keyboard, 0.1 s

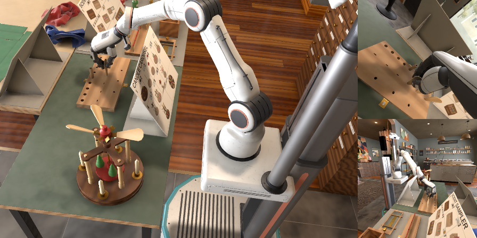R -264 967 1205, 1 99 14, -100 1 -3, 0, tips 23 58 175, 31 80 177, 6 77 175, -14 57 94, -30 56 85. Base. Camera 1059, 6 74 67, 100 -9 0

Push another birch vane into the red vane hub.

> r3
